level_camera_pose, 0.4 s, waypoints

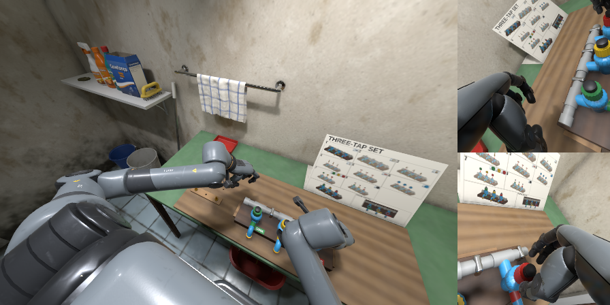R 308 549 164, 0 100 0, 98 0 19, 43, tips 17 17 124, 26 78 125, 6 75 125, -13 40 67. L 58 522 359, 0 100 1, -90 0 -43, 22, tips 17 -20 108, 26 -73 109, 6 -44 75, -13 -40 66. Base. Camera 701, 0 70 72, 100 0 0
R577637291500600500598500519043t500500500i500500500m500500500r500500500 L515630340500600501410500457022t500500500i500500500m500500500r500500500 B500500500

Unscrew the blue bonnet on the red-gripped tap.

R577650291500600500599500517023t500504500i500493500m500496500r500500499
